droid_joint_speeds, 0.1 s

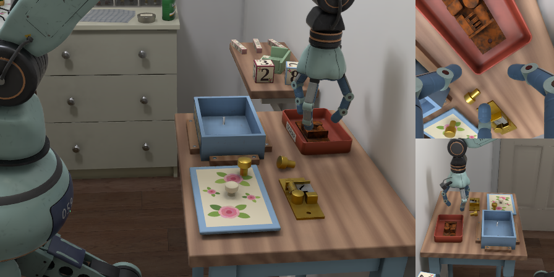R joints -6 27 79 -2 63 63, 547 54 90, 0 -1 -100, 56 -83 1, 64, tips 0 -40 146, 35 20 147, -34 20 146. Torso joints 149. Base. Camera 346 -911 541, -1 88 -47, 100 3 2

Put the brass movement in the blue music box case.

[0.19, -0.08, 0.17, 0.05, -0.08, 1.16, 0.55, 0.000, 0.000, 0.000, 0.000, 0.000, 0.000, 0.000, 0.000, 0.000, 0.000, 0.000, 0.000, 0.00]
